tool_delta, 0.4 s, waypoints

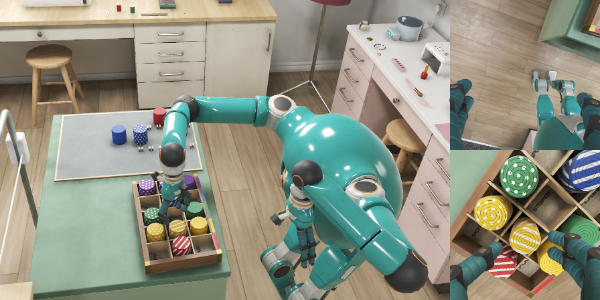R -94 1124 1064, 1 100 -1, 54 0 84, 56, tips 0 -37 145, 12 36 147, -12 36 147. L 236 995 860, 0 100 1, -43 -1 90, 126, tips 0 75 145, 12 -74 147, -12 -74 147. Base. Camera 1242, 4 63 78, 100 -6 0

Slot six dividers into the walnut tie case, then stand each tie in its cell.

R619593499498496450501t500500500i500500500m500499500 L500500500 B500500500
